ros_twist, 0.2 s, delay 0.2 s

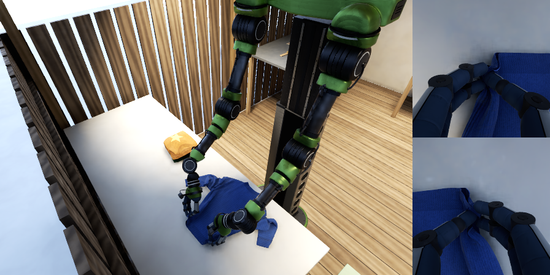R 617 -43 37, 44 12 -89, 5 -99 -11, 0, tips 0 -14 144, 12 -1 145, -12 -1 146. L 617 143 37, 44 -12 -89, -5 -99 11, 0, tips 0 12 144, 12 -1 146, -12 -1 145. Base. Camera 919 590 1134, -43 -62 -66, -79 61 -5

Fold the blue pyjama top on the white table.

right_twist: {linear: {x: 0.006, y: -0.030, z: -0.016}, angular: {x: -0.15, y: 0.00, z: -0.04}}
right_gripper: {position: 0.000}
right_thumb: {thumb_x: 0.000, thumb_y: 0.000, thumb_z: 0.000}
right_index: {index_x: 0.000, index_y: 0.000, index_z: 0.000}
right_middle: {middle_x: 0.000, middle_y: 0.000, middle_z: 0.000}
left_twist: {linear: {x: 0.004, y: 0.031, z: -0.019}, angular: {x: 0.11, y: -0.01, z: 0.04}}
left_gripper: {position: 0.000}
left_thumb: {thumb_x: 0.000, thumb_y: 0.000, thumb_z: 0.000}
left_index: {index_x: 0.000, index_y: 0.000, index_z: 0.000}
left_middle: {middle_x: 0.000, middle_y: 0.000, middle_z: 0.000}
cmd_vel: {linear: {x: 0.000, y: 0.000}, angular: {z: 0.00}}
